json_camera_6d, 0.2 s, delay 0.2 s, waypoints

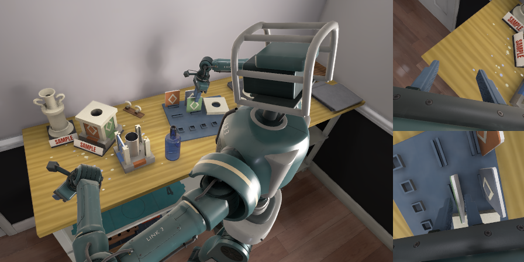R -3 -178 1409, -25 72 65, -24 -70 68, 23. L -441 190 876, -65 30 70, 44 -61 66, 70. Base. Camera 968, 9 -71 -70
{"right": {"position": [-0.003, -0.178, 1.409], "rotation": [-0.937, -0.015, -0.350, -0.241, -0.696, 0.676], "gripper": 0.023}, "left": {"position": [-0.441, 0.190, 0.876], "rotation": [-0.626, -0.735, -0.259, 0.438, -0.606, 0.664], "gripper": 0.070}, "base": [0.000, 0.000, 0.000]}

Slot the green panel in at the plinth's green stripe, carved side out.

{"right": {"position": [-0.003, -0.178, 1.409], "rotation": [-0.937, -0.015, -0.350, -0.241, -0.697, 0.676], "gripper": 0.006}, "left": {"position": [-0.440, 0.191, 0.876], "rotation": [-0.626, -0.735, -0.259, 0.438, -0.606, 0.664], "gripper": 0.070}, "base": [0.000, 0.000, 0.000]}
